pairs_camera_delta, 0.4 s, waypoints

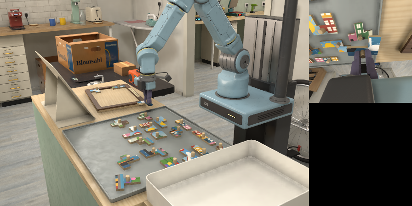R -25 -12 1354, 2 93 36, -58 -28 76, 10. Base. Camera 1417, -2 -93 -36

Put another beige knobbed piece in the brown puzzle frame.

position x=-51 y=-47 z=+126 rotation rx=+0.4 ry=+1.3 rz=+0.3 grip=-10 | base forward=+0 left=+0 turn_left=+0.0
